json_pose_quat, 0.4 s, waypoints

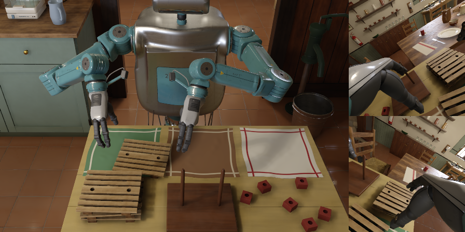R 533 -231 1021, 4 24 -97, 99 -14 0, 94, tips 15 -8 124, 21 102 126, 4 101 125. L 551 -6 1021, 0 -24 -97, -100 2 0, 94, tips 15 8 124, 21 -101 126, 4 -101 125. Base. Camera 1398 -28 1779, -78 0 -62, 0 100 0
{"right": {"position": [0.533, -0.231, 1.021], "rotation": [0.079, -0.750, -0.650, -0.094], "gripper": 0.094, "thumb": [0.015, -0.008, 0.124], "index": [0.021, 0.102, 0.126], "middle": [0.004, 0.101, 0.125]}, "left": {"position": [0.551, -0.006, 1.021], "rotation": [0.087, 0.693, -0.710, 0.086], "gripper": 0.094, "thumb": [0.015, 0.008, 0.124], "index": [0.021, -0.101, 0.126], "middle": [0.004, -0.101, 0.125]}, "base": [0.000, 0.000, 0.000]}

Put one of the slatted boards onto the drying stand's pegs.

{"right": {"position": [0.446, -0.259, 0.902], "rotation": [0.079, -0.771, -0.625, -0.094], "thumb": [0.015, -0.008, 0.125]}, "left": {"position": [0.481, -0.022, 0.902], "rotation": [0.092, 0.669, -0.733, 0.080], "thumb": [0.016, 0.008, 0.124]}}
